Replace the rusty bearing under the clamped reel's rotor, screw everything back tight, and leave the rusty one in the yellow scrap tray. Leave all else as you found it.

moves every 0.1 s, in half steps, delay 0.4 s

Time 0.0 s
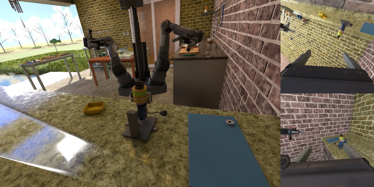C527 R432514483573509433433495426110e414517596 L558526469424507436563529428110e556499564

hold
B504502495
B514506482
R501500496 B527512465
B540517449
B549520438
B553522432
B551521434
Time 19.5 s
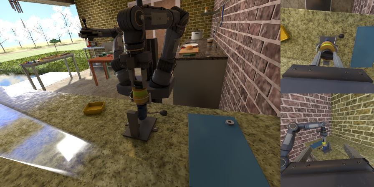C527 R420497465546509412412495453110e442500578 L489550364500600500592500460037e540493423

L501498502500376500500
L503498501500380500500
L503498501500378500500
L504498502500378500500
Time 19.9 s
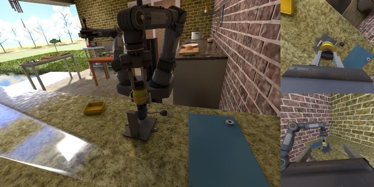C527 R420497465546509412412495453110e442500578 L489550364500600500597500526037e539492425

L504496502500376500500
L504496502500380500500
L502496503500376500500
L502496503500378500500
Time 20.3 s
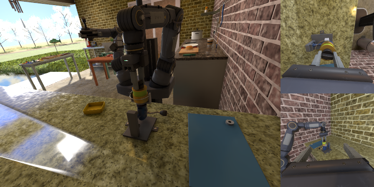C527 R420497465546509412412495453110e442500578 L488550364500600500540500592037e536490427

L502496503500376500500
L502496503500376500500e477494513
L502496503501378502500
L502496503501378502500
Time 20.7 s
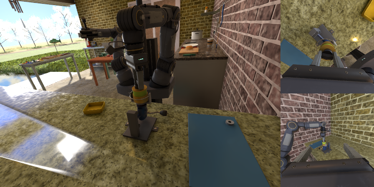C527 R420497465546509412412496453110e442500578 L488550364500600500454500589037e532488429

L502496503500380500500
L502496503500378500500
L502496503500378500500
L502494503500380500500
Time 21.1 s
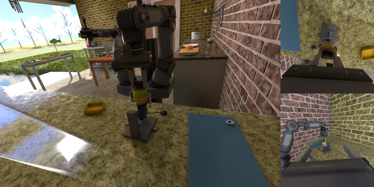C527 R420497465546509412412495453110e442500578 L489550364500600500402500519037e528487432

L502494503500378500500
L502494503500378500500
L501494502498378501500
L501494502500376500500
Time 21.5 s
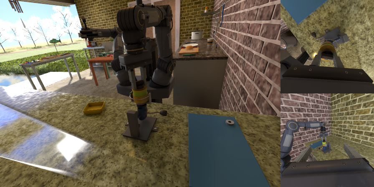C527 R420497465546509412412495453110e442500578 L489550364500600500424500435037e524487434

L501494502500376500500
L501494502498386501500
L501494502500398500500
L501494502500428500500
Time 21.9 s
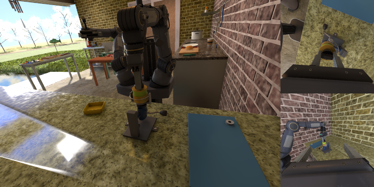C527 R420497465546509412412495453110e442500578 L489549364500600500503500400037e520486436

L501494502500464500500
hold
hold
L501498502500500500500
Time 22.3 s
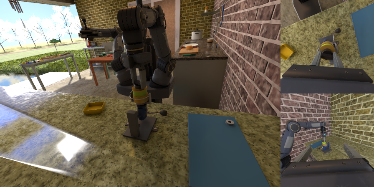C527 R420497465546509412412495453110e442500578 L489549364500600500573500432037e515487438

hold
hold
hold
L501498502500500500512
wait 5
L504500502500504500500
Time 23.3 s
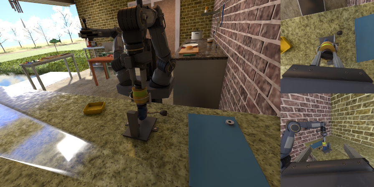C527 R420497465546509412412495453110e442500578 L489549364500600500579500439037e514487438

L504498502500532500500
L501496502498566501500
L501496502498596501500
L503498501500614500500
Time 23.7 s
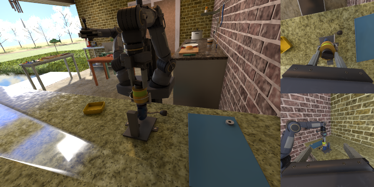C527 R420497465546509412412495453110e442500578 L489549364500600500579500439049e514487438

L503498501500622500500
L501498502500622500500
L502498503500620500500
L501498502500620500500
